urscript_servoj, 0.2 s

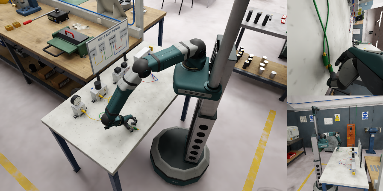R joints -43 84 63 84 124, 341 292 17, -64 9 -76, -9 -100 -4, 13, tips 17 26 107, 18 66 108, 6 43 73. Torso joints 840. Base. Camera 106 1005 1105, 17 -67 -72, -97 -24 0
servoj([-0.7555, 1.4744, 1.0933, 1.4590, 2.1589])
rq_move(220)
set_thumb([0.017, 0.026, 0.107])
set_index([0.018, 0.066, 0.108])
set_middle([0.006, 0.043, 0.073])
set_torso([0.840])
set_base([0.000, 0.000, 0.0000])

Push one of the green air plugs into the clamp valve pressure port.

servoj([-0.7455, 1.4280, 1.1225, 1.4766, 2.1583])
rq_move(223)
set_thumb([0.017, 0.028, 0.106])
set_index([0.017, 0.067, 0.108])
